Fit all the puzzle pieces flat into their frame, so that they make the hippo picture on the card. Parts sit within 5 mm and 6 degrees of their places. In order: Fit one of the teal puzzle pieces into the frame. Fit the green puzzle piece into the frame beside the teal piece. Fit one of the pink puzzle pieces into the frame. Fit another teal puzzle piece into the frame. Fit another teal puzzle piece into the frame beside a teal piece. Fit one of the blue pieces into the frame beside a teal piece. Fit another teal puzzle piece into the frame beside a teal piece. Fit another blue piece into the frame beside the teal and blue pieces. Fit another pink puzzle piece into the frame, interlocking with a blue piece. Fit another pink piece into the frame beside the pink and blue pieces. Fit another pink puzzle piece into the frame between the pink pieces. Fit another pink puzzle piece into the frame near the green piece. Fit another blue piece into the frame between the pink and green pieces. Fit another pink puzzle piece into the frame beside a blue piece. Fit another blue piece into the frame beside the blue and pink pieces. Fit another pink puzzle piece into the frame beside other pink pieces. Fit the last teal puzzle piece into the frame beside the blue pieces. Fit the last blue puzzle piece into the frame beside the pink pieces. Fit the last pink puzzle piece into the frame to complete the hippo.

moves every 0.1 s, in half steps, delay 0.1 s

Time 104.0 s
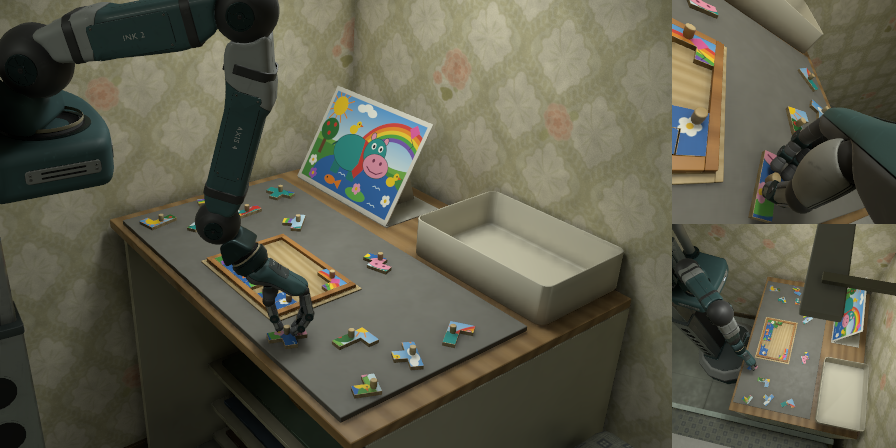C527 R480705546500600497600500496010t515535625i521560625m504559625e467565544

Rt500505500i500495500m500495500
Rt499500500i500499500m500495500
Ri500500499m500495500
Rt500505499i500496499m501500500
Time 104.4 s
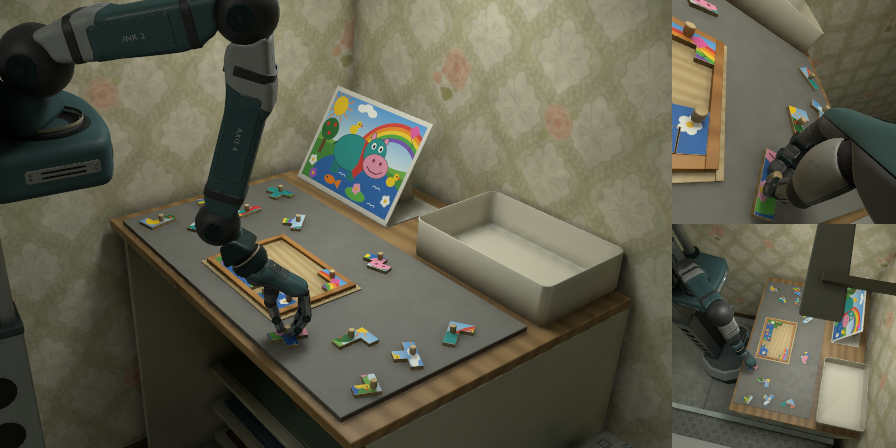C527 R480705546500600497600500496006t515536625i521559626m504554625e467565544

Rt501508498i500495499m501500499
Rt501507498
hold
hold
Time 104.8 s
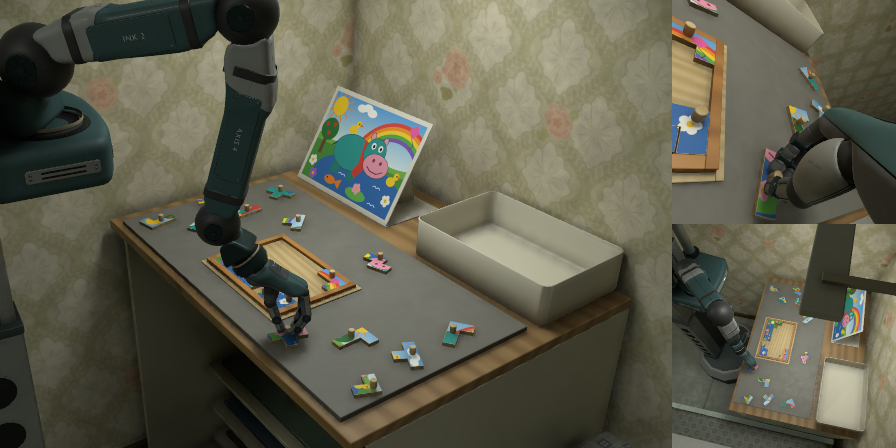C527 R480705546500600497600500496004t515537625i522558626m504554625e467565544

R499472506500498500500t501505499
R494444517500496500500
R484446554502488500500
R474466593504478501500
